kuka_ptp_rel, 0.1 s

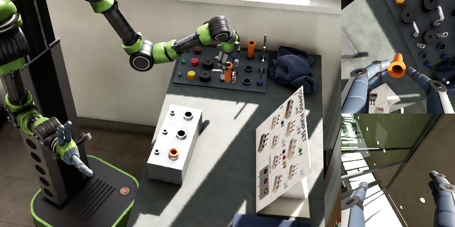R joints 21 -18 142 3 -30 -2, 491 -374 509, 68 -24 69, -65 24 72, 126, tips 0 -75 146, 12 74 147, -12 74 147. L joints 27 19 104 -30 -94 -139, 513 505 200, 0 1 -100, 20 98 1, 28, tips 0 22 145, 12 -24 146, -12 -23 147. Torso joints 671. Base. Camera 1223 -959 1551, -40 58 -71, 84 55 -3

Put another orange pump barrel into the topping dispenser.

L: PTP_REL {A1 -2.43, A2 -1.05, A3 2.30, A4 0.06, A5 -1.23, A6 -0.72}
L: GRIP(13.3)
